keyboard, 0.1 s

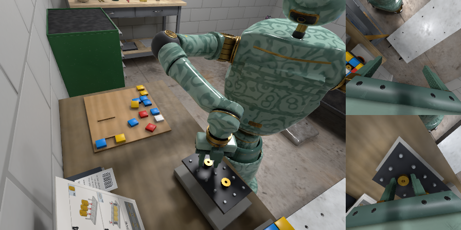R 154 507 341, 0 100 0, 100 0 -5, 39. L 612 368 142, 0 100 0, 92 0 -40, 110. Base. Camera 625, 5 67 74, 100 -7 0

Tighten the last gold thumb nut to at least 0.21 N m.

R> q12
